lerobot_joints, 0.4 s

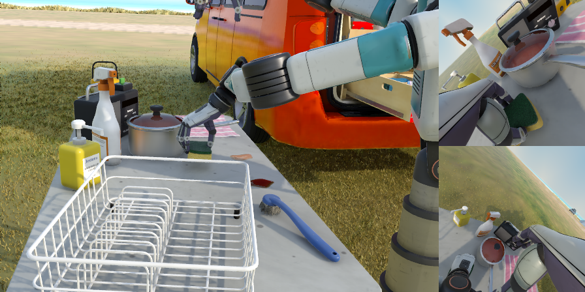R joints 107 36 -75 98 -110 93 -122, 585 -106 415, 0 0 -100, 100 0 0, 93, tips 15 -10 122, 21 103 119, 4 105 123, -13 105 119, -28 101 98. L joints 75 8 -91 75 35 -80 92, 615 -50 55, 0 0 -100, -96 -29 0, 43, tips 17 -14 122, 21 -72 123, 4 -71 123, -12 -68 120, -28 -67 108. Torso joints 365. Camera 221 1053 445, 27 -91 -31, -95 -29 4
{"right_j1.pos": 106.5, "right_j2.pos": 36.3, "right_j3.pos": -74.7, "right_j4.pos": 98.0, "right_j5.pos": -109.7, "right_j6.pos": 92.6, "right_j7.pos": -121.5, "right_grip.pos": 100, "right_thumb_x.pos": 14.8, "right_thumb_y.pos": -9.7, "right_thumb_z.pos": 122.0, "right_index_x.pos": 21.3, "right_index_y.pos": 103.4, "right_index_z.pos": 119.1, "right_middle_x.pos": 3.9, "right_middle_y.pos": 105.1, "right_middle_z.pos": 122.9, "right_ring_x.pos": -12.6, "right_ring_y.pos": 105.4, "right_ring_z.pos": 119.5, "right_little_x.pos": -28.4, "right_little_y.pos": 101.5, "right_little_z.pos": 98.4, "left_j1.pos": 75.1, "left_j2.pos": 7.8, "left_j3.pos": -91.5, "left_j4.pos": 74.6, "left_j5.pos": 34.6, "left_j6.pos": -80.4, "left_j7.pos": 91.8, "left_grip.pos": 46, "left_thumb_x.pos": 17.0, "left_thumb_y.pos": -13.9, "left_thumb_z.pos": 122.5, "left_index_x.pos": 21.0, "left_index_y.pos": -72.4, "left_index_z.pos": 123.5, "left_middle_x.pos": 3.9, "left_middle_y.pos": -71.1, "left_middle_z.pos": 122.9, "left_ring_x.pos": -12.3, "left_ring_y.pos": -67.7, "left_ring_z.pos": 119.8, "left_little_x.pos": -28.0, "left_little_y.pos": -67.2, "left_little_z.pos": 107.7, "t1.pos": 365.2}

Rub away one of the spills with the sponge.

{"right_j1.pos": 106.6, "right_j2.pos": 36.3, "right_j3.pos": -74.7, "right_j4.pos": 98.0, "right_j5.pos": -109.7, "right_j6.pos": 92.6, "right_j7.pos": -121.5, "right_grip.pos": 100, "right_thumb_x.pos": 14.8, "right_thumb_y.pos": -9.7, "right_thumb_z.pos": 122.0, "right_index_x.pos": 21.3, "right_index_y.pos": 103.4, "right_index_z.pos": 119.1, "right_middle_x.pos": 3.9, "right_middle_y.pos": 105.1, "right_middle_z.pos": 122.9, "right_ring_x.pos": -12.6, "right_ring_y.pos": 105.3, "right_ring_z.pos": 119.5, "right_little_x.pos": -28.4, "right_little_y.pos": 101.5, "right_little_z.pos": 98.4, "left_j1.pos": 72.9, "left_j2.pos": -3.6, "left_j3.pos": -92.2, "left_j4.pos": 70.9, "left_j5.pos": 32.8, "left_j6.pos": -88.3, "left_j7.pos": 100.4, "left_grip.pos": 30, "left_thumb_x.pos": 15.5, "left_thumb_y.pos": -20.0, "left_thumb_z.pos": 121.5, "left_index_x.pos": 21.0, "left_index_y.pos": -69.4, "left_index_z.pos": 122.5, "left_middle_x.pos": 4.0, "left_middle_y.pos": -69.2, "left_middle_z.pos": 122.4, "left_ring_x.pos": -12.0, "left_ring_y.pos": -64.9, "left_ring_z.pos": 119.1, "left_little_x.pos": -27.9, "left_little_y.pos": -66.7, "left_little_z.pos": 107.7, "t1.pos": 365.4}
